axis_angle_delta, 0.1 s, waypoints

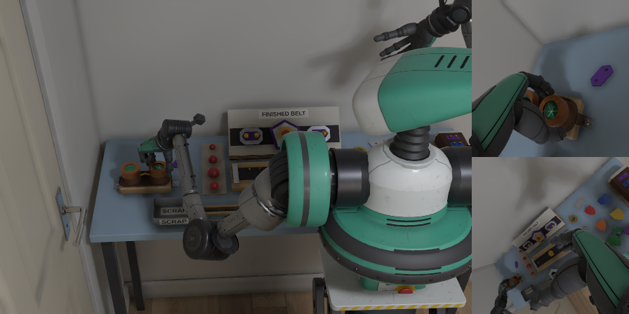R 441 -44 465, 10 91 -40, 57 -38 -73, 96, tips 15 -12 123, 21 106 124, 4 106 125, -13 107 122, -28 104 102. L 464 545 71, -1 2 -100, -71 -70 0, 63, tips 15 -8 125, 24 -85 126, 6 -86 125, -10 -40 63, -22 -39 56. Base. Camera -868 374 1171, 78 -3 -63, -4 -100 0

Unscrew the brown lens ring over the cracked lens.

right position: 0.0 0.0 0.0; rotation: -0.85 -0.52 -0.09 0.5
left position: -0.1 0.1 -0.1; rotation: -0.01 0.00 -1.00 42.3; gripper: 6.2; thumb: 0.0 0.0 0.0; index: 0.0 0.0 0.0; middle: 0.0 0.1 0.0; ring: 0.0 0.0 0.2; little: 0.0 0.0 0.2
base: 0.0 -0.1 0.0
